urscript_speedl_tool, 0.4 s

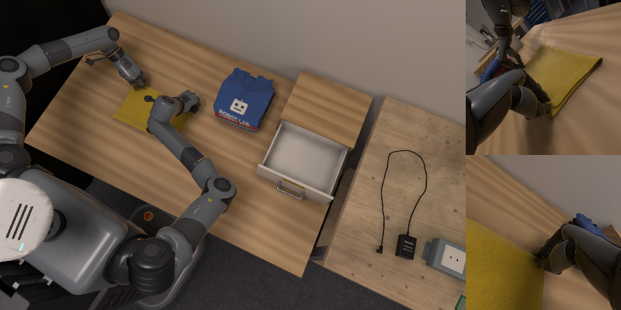R -180 1171 568, -1 100 0, 61 0 80, 0, tips 15 37 124, 24 52 125, 6 52 125, -13 51 121. L -396 1172 669, 3 100 -4, -78 5 62, 3, tips 17 -36 124, 24 -53 126, 6 -57 126, -13 -51 121. Base. Camera 1196, 0 95 30, 100 0 0

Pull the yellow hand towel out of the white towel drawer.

speedl(in_tool([0.000, 0.008, -0.002, 0.00, 0.00, 0.00]), a=5) # right
rq_move(165) # right
set_thumb([-0.002, -0.068, 0.012]) # right
set_index([0.005, 0.056, 0.003]) # right
set_middle([0.000, 0.042, 0.001]) # right
set_ring([-0.004, 0.032, -0.002]) # right
speedl(in_tool([0.001, 0.010, -0.003, 0.02, -0.01, -0.08]), a=5) # left
rq_move(165) # left
set_thumb([-0.003, 0.066, 0.012]) # left
set_index([0.004, -0.053, 0.005]) # left
set_middle([0.000, -0.039, 0.003]) # left
set_ring([-0.004, -0.035, 0.000]) # left
set_base([0.000, 0.000, 0.000])
